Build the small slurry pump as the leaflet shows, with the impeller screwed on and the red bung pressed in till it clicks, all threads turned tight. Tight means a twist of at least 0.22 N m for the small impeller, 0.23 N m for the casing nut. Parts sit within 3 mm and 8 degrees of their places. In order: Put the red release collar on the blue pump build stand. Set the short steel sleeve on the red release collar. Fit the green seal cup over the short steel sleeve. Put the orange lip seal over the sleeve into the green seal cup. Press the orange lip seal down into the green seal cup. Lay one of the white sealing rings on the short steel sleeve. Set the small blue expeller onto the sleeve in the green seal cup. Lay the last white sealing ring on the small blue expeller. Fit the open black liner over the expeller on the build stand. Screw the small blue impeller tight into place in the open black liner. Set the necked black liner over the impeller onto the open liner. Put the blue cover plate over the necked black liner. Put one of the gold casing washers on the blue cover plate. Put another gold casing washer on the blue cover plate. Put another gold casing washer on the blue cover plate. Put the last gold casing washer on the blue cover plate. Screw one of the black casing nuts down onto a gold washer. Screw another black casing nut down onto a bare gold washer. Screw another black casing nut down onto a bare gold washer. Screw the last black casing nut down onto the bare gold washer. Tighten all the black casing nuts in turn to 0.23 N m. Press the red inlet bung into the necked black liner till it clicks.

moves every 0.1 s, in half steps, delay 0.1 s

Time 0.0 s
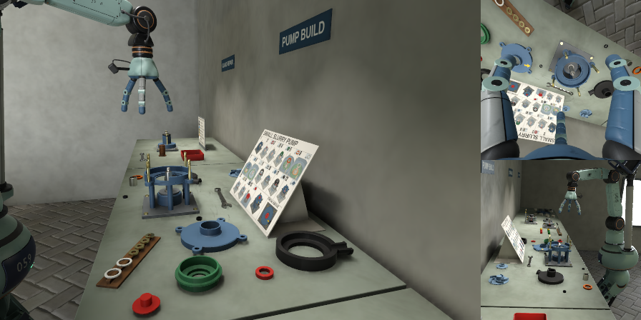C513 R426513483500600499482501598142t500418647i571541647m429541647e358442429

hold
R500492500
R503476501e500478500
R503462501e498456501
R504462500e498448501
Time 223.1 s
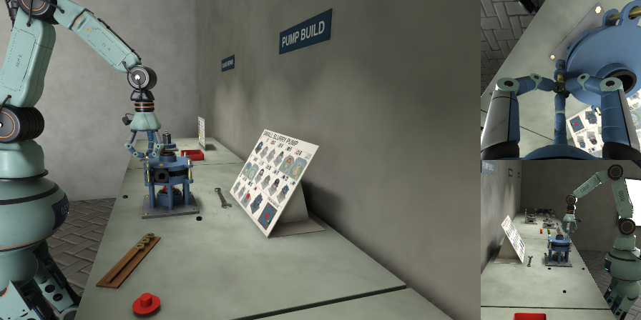C513 R424553487500600500585500553019t500481632i515507632m485507633e355437487

R500512500
R500508500
R500504500
R500502500
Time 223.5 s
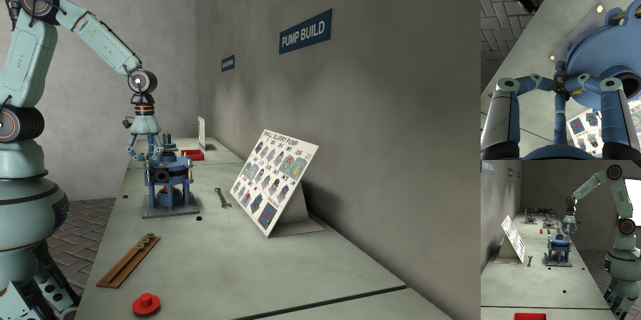C513 R424555487500600500585500553019t500481632i515507632m485507633e356437487

R500502500
R500504500
hold
R500502500
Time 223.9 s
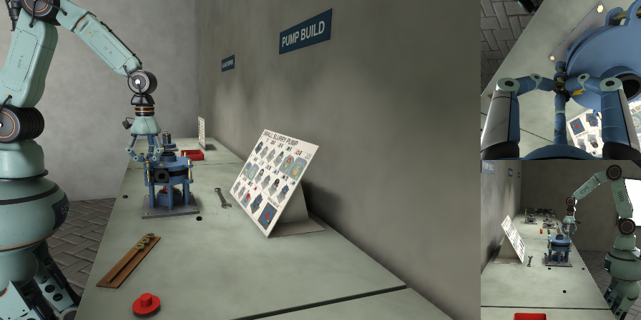C513 R424556487500600500585500553019t500481632i515507632m485507633e356437487

R500502500
R500504500
hold
R500500500
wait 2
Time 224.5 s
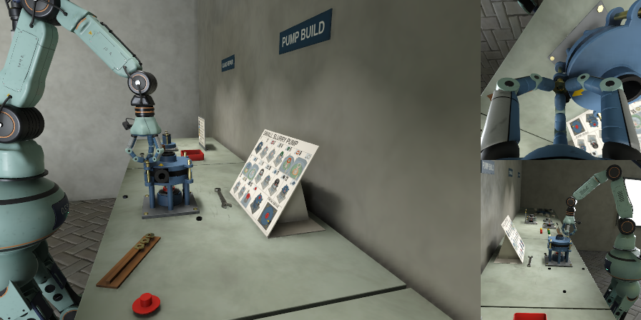C513 R424556487500600500585500553019t500481632i515507632m485507633e357437487

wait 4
R501500502
hold
R498502501
Rt500509494i491494495
R499502498
R498502496
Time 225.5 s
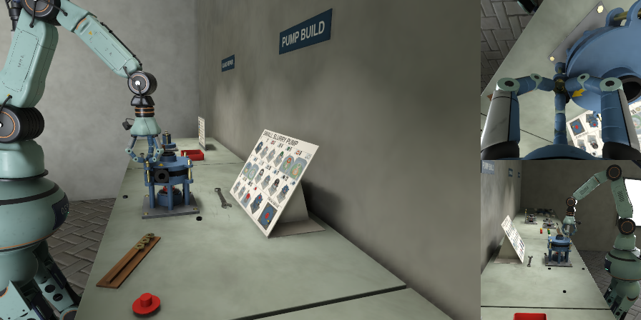C513 R423557487500600500585500553019t500481632i515507633m485507633e357437487

hold
R501500497
R503502496
Ri490493492m509493493
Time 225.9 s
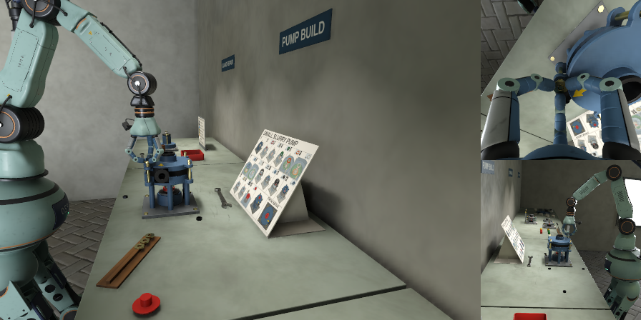C513 R423557487500600500585500553019t500482632i516507634m485507632e357437487

R504502498
R504502500
hold
R503502501t500508495i488494491m509495494
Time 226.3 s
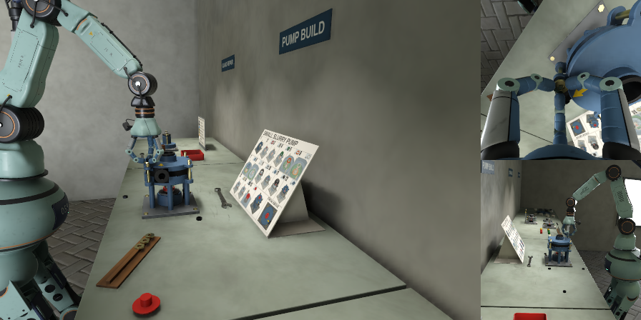C513 R424557487500600500585500553019t500482632i517507634m485506632e357437487

R504502503
R502502504
R501502502499502498500
R501500502
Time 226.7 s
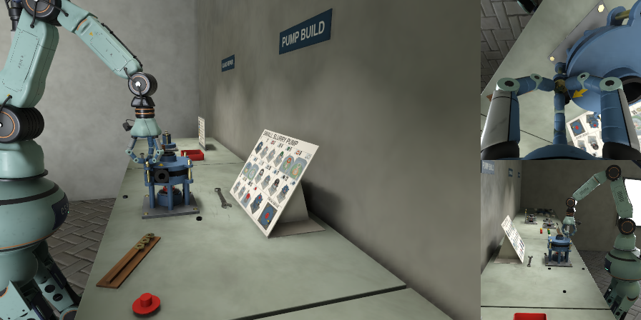C513 R424557487500600500585500552019t500481632i516507634m485506632e357437487

R501500502500500500500
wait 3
R498500501
R498502501
R498506501i488494491m510497494
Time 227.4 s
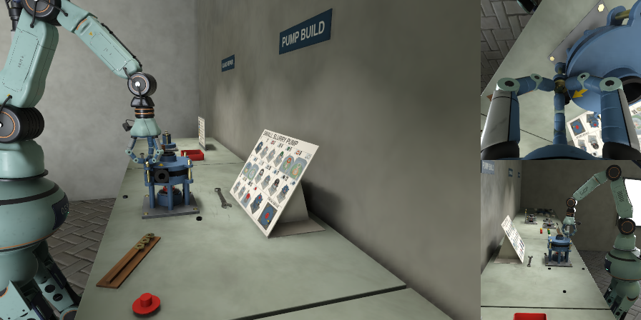C513 R423557487500600500585500552019t500482632i516507634m485506632e357437487

R500508500
R500510500
R500510500
R500508500
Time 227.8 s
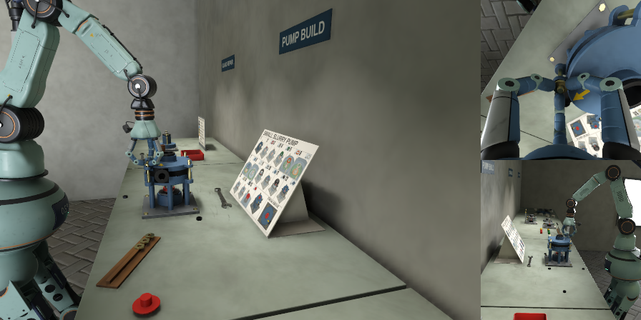C513 R423560487500600500585500552019t500482632i516507634m485506632e358438487

R500506500
R500506500
hold
R500500500
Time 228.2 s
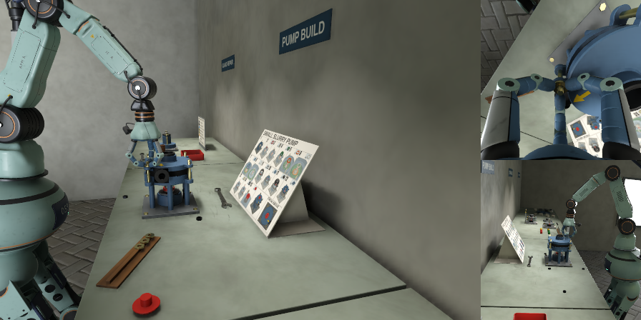C513 R423560487500600500585500552019t500482632i516507633m485508633e359438487

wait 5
Rt500507495i489495493
Rt500504498i494498497m505497497
Rt500499500i501500500m499500500
Rt500497500i502501500m498501500
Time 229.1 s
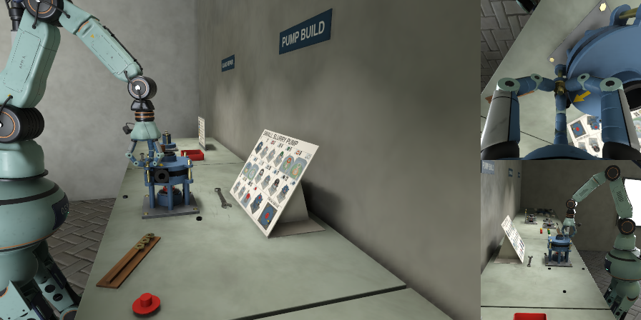C513 R423560487500600500585500552019t500482632i515508633m485509633e359438487

Rt500495500i505502500m496502500
Rt500494500i507504500m493504500
Ri506504500
Rt500497501
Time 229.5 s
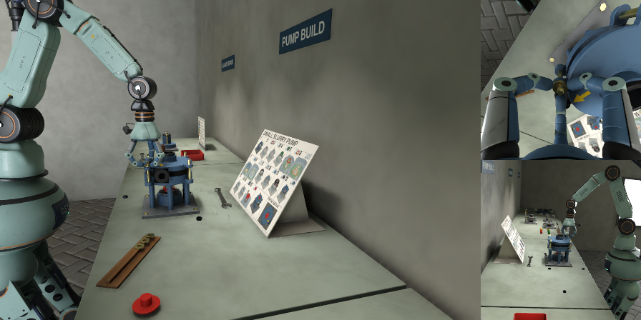C513 R423560487500600500585500552029t500476632i520510632m481511633e359438487

Ri501502500
hold
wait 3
R500496500
R500490500
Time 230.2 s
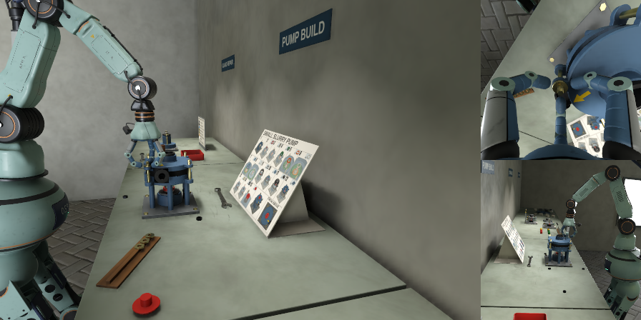C513 R423560487500600500585500552035t500474633i522512633m478513633e358438487

R500482500
R499476498
R502474481500494500500
R508474456500484500500
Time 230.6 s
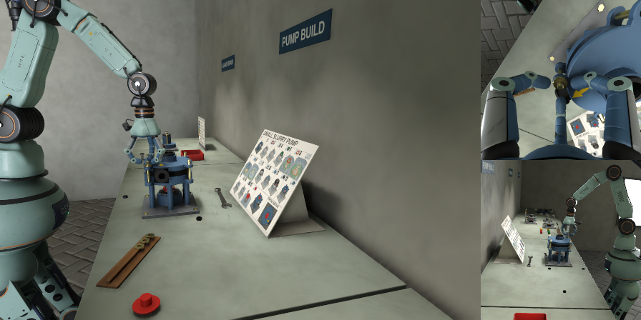C513 R423556487500600500585500553035t500474633i522512633m478513633e356437487

R514490432500476500500
R515510414498470501500
R518526406498466501500
R518534406500466500500
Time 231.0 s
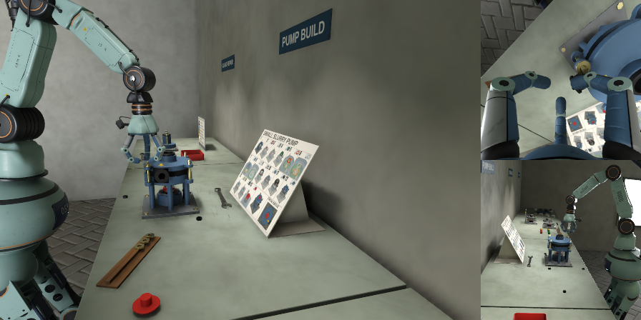C513 R426555471500600500573500568035t500474633i522512633m478513633e360438481

R516538406499466498500
R516540406497466499500
R517544408497466499500
R516550411497466499500
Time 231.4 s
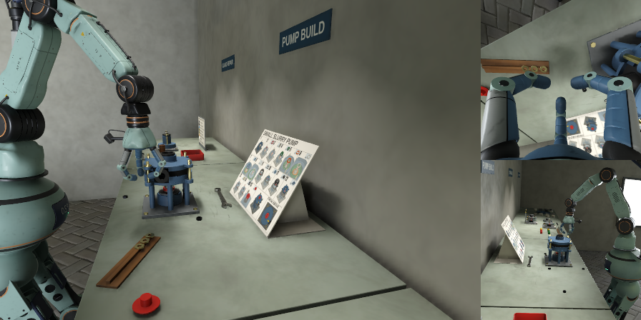C513 R429562453500600501556499583035t500474633i522512633m478513633e367442474

R516554415497466499500
R515560418497466499500
R514566430497468499500
R511572442497470499500
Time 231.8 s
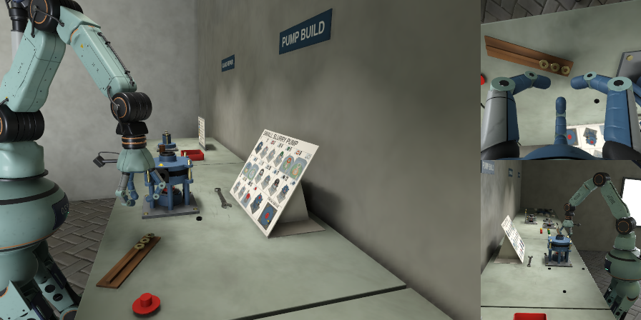C513 R432576432500600500529500596035t500474633i522512633m478513633e379453461

R506568462497476499500
R504556480499484498500
R502538495500492500500
R500526500
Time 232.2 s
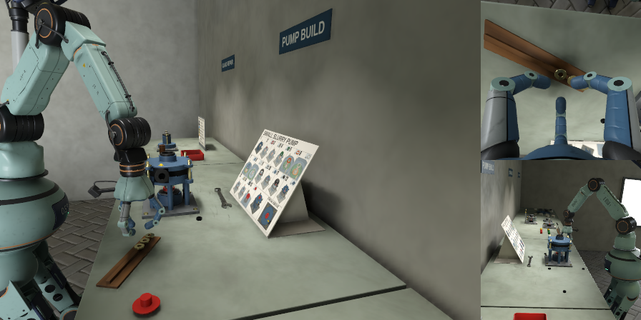C513 R434588425500600500514500599035t500474633i522512633m478513633e384460456

R500514500
R500506500
hold
hold
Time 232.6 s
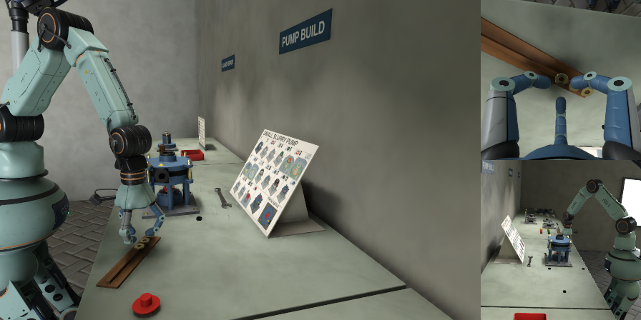C513 R434592425500600500513500599035t500474633i522512633m478513633e386462455

hold
R503508501
R504518503
R504530503
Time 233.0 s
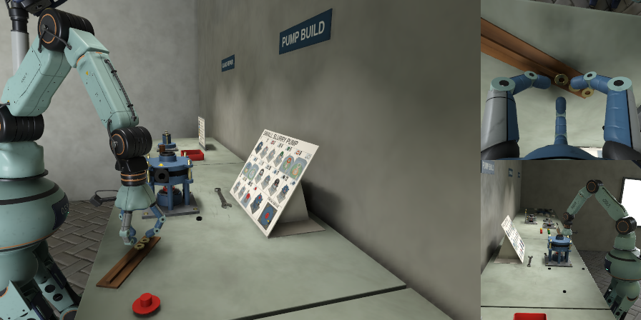C513 R434594425500600500513500599035t500474633i522512633m478513633e387464454

R501534502499500498500
R500528500
R500516500
R500508500
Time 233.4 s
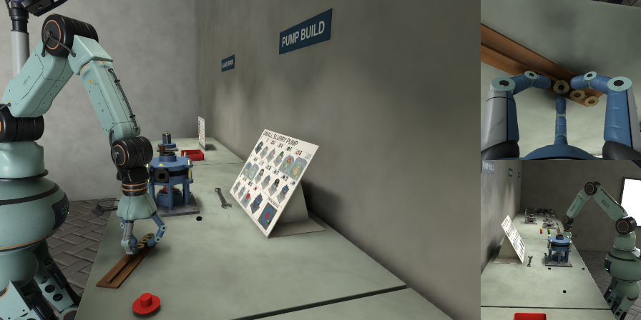C513 R434600425501600500513500599035t500475632i522512633m478513633e389467453

hold
Rt500500501
hold
Rt500505501i496498500m504497500
hold
R501500502i496498500m505497500
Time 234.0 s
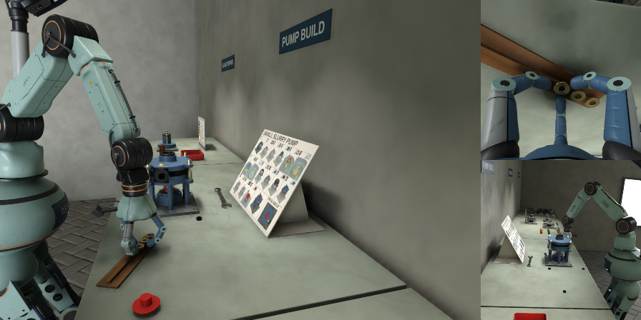C513 R434600425501600499513501599029t500478632i520511633m480511633e389467453

Rt500503501i496498500m505498500
Ri496498500m505498500
Rt500503500i496498500m505498500
Rt500503500i496497500m505497500
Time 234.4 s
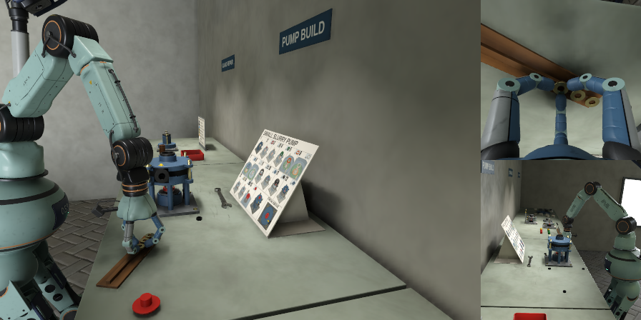C513 R434600425501600500513500599020t500481633i516509633m485509634e389467453

Rt500499500i499499499m501499499
Rt500501498i496498497m504497496
Rt500502498i495498496m505497496
hold
Ri496498498m504498498
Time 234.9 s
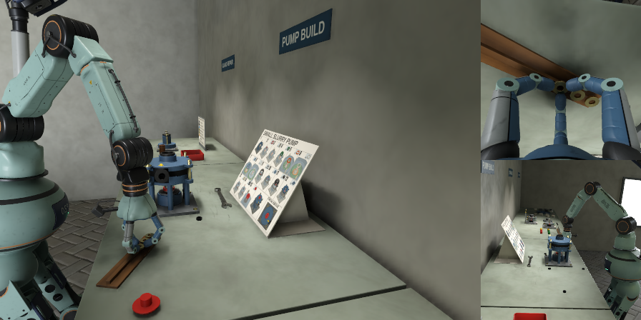C513 R434600425501600500513500599019t500481632i515509632m486508632e389467453

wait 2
R500496500
R500488500
R499476503
R501464506
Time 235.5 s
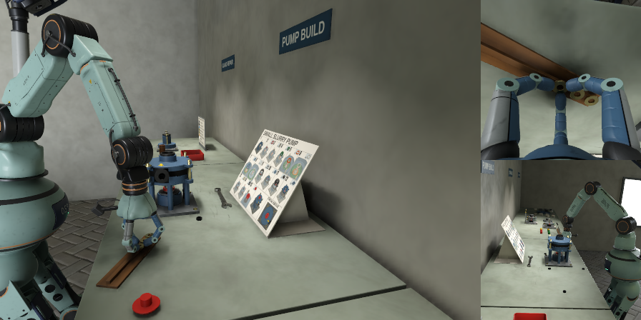C513 R434598425501600500513500599019t500481632i515509632m486508632e388465454

R507448523
R514436544500502500500
R519430564500504500500
R521432578501504502500
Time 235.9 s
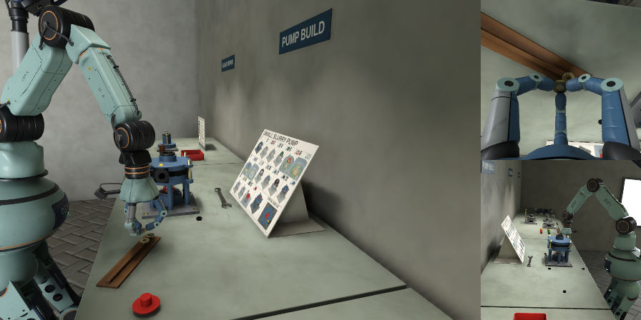C513 R437586432501600499515500599019t500481632i515509632m486508632e383457462

R525436587501504502500
R527442591501504502500
R525446592501504502500t500503498i497497498m503498498
R526446594502504499500
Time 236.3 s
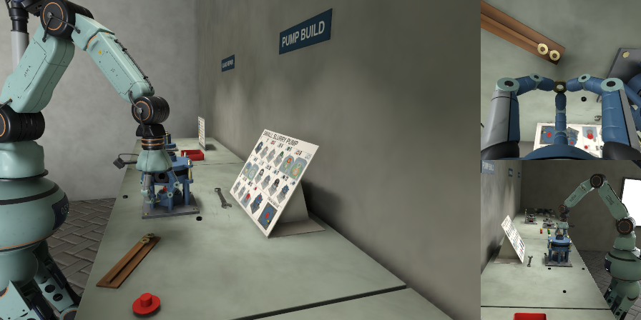C513 R442572451500600499518501598019t500481632i515509632m486508632e379451473

R528446593502504499500
R528446593503504501500
R528448593503504501500
R526450594
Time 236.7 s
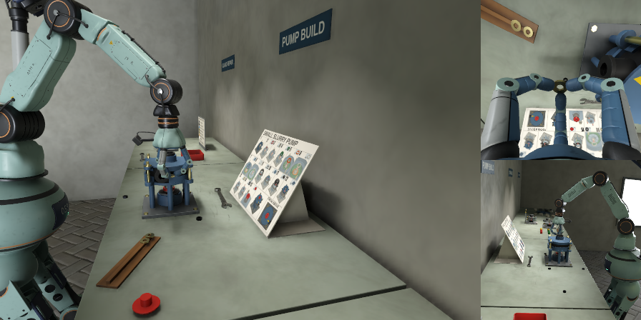C513 R448560472500600499521501598019t500481632i515508632m486508632e376448482

R526450594500504500500
R525456587
R521468574503502501500
R517482556503502501500
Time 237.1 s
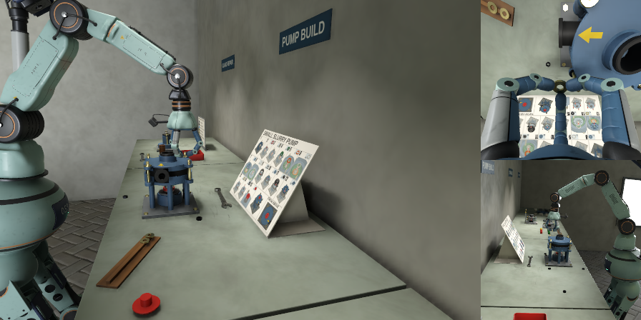C513 R454550491500600499523501597019t500481632i515508632m486508632e376448489

R509500529
R503512507
R500510500
R500504500
